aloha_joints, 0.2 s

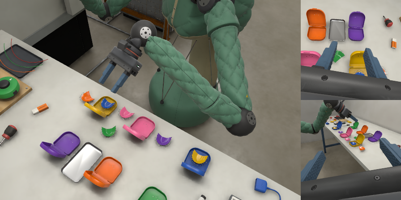R joints 39 19 -16 123 -82 71 -40, 635 -7 245, -3 100 -7, 95 5 29, 110. L joints 23 62 2 135 -146 99 48, 650 512 192, 76 35 -55, 39 -92 -5, 54. Torso joints 500. Camera 753 1113 867, -24 -57 -79, -92 39 1
[0.393, 1.081, 0.041, 2.365, -2.549, 1.723, 0.838, 0.49, 0.683, 0.335, -0.281, 2.140, -1.423, 1.236, -0.704, 1.00, 0.500]

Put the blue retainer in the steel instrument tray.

[0.469, 1.132, -0.172, 2.354, -2.545, 1.781, 1.067, 0.49, 0.684, 0.334, -0.283, 2.139, -1.424, 1.236, -0.704, 1.00, 0.501]
